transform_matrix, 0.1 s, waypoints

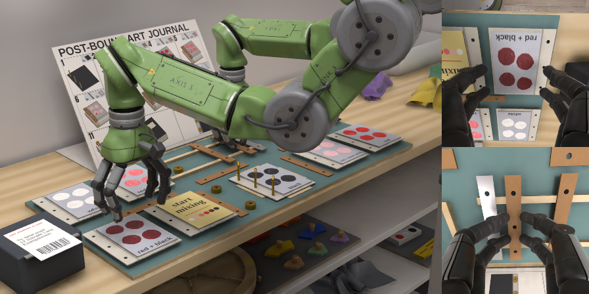R 588 -75 31, 0 0 -100, 0 100 0, 13, tips 18 -15 146, 18 14 147, -18 13 147, -18 -15 147. L 399 344 84, 0 0 -100, 1 100 0, 76, tips 18 46 147, 18 -46 147, -18 -46 147, -18 46 147. Base. Camera -495 939 626, 69 -62 -38, -67 -74 -2
right matrix: -1.000 0.001 0.004 0.588 0.001 1.000 0.002 -0.075 -0.004 0.002 -1.000 0.031; gripper: 0.013; thumb: 0.018 -0.015 0.146; index: 0.018 0.014 0.147; middle: -0.018 0.013 0.147; ring: -0.018 -0.015 0.147
left matrix: -1.000 0.005 0.000 0.399 0.005 1.000 -0.003 0.344 0.000 -0.003 -1.000 0.084; gripper: 0.076; thumb: 0.018 0.046 0.147; index: 0.018 -0.046 0.147; middle: -0.018 -0.046 0.147; ring: -0.018 0.046 0.147
base: 0.000 0.000 0.000

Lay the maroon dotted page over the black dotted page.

right matrix: -1.000 0.000 0.001 0.587 0.000 1.000 -0.004 -0.075 -0.001 -0.004 -1.000 0.030; gripper: 0.000; thumb: 0.018 -0.009 0.144; index: 0.018 0.005 0.144; middle: -0.018 0.006 0.144; ring: -0.018 -0.005 0.144
left matrix: -1.000 0.005 -0.001 0.400 0.005 1.000 -0.003 0.343 0.001 -0.003 -1.000 0.084; thumb: 0.018 0.045 0.147; index: 0.018 -0.046 0.146; middle: -0.018 -0.046 0.146; ring: -0.018 0.046 0.146
